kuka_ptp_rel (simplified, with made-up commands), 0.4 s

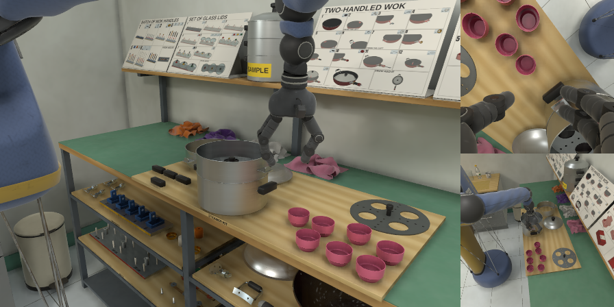R joints 121 54 -131 123 -62 5 19, 653 -320 195, 8 9 -99, -72 70 1, 65, tips 0 -44 176, 15 43 178, -15 43 178. Torso joints 787. Camera -45 -806 473, 68 67 -31, 70 -71 0

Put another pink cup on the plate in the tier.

PTP_REL {A1 -7.02, A2 4.39, A3 -1.41, A4 -3.00, A5 6.87, A6 -6.31, A7 -7.91}
GRIP(65.0)
